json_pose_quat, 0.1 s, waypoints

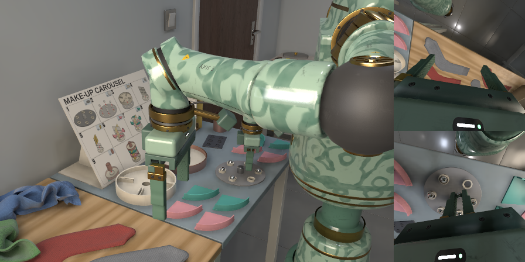R 271 -212 829, 0 -1 -100, -17 99 -1, 14. L 328 401 1082, -1 -1 -100, 0 100 -1, 110. Base. Camera 148 945 1440, 23 -89 -40, -96 -26 3
{"right": {"position": [0.271, -0.212, 0.829], "rotation": [0.002, -0.086, 0.996, -0.004], "gripper": 0.014}, "left": {"position": [0.328, 0.401, 1.082], "rotation": [0.004, -0.001, -1.000, 0.006], "gripper": 0.110}, "base": [0.000, 0.000, 0.000]}

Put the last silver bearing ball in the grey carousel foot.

{"right": {"position": [0.259, -0.193, 0.824], "rotation": [-0.005, -0.087, 0.996, 0.002], "gripper": 0.000}, "left": {"position": [0.328, 0.400, 1.082], "rotation": [0.001, 0.000, -1.000, 0.000]}}
